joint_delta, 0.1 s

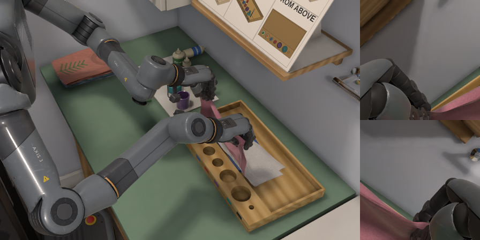R joints 10 44 -31 106 8 -38 41, 624 -217 166, 36 8 -93, 91 19 37, 0, tips 16 38 124, 24 51 125, 6 50 125, -13 48 121. L joints 41 17 -67 91 -15 -87 88, 595 -39 190, 37 9 -93, -91 -19 -38, 0, tips 17 -39 123, 24 -49 124, 6 -49 123, -13 -47 121. Torso joints 742. Camera 261 -930 991, 19 70 -69, 96 -27 -1

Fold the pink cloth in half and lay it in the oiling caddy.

R476508507522492501503500t507538480i498477488m500489494r500500500 L492498495513491486501500t506464481i498520490m500509496r500500500
